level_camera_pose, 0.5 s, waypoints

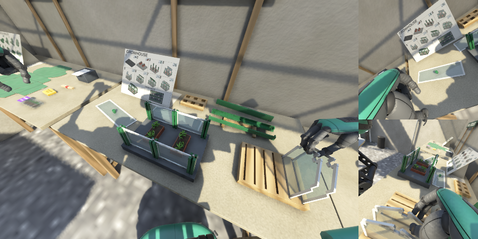R 435 331 202, -25 93 -26, -90 -12 41, 14, tips 15 32 124, 24 61 126, 6 61 125, -10 40 66, -22 39 60. L -484 176 331, 0 100 0, -25 0 -97, 19, tips 15 -23 124, 15 -70 125, 7 -44 74, -10 -40 66, -21 -39 59. Base. Head -6 37. Camera 494, 1 70 72, 100 -1 0
R609583301475593474410488541014t500500500i500500500m500500500r500500500l500500500 L379544333500600500475500403019t500500500i500500500m500500500r500500500l500500500 B500500500 E500500

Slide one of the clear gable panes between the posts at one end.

R609583301475593474410488541000t500507500i500490500m500492500r500500499l501500500 Lt500500499l501501500 E501500
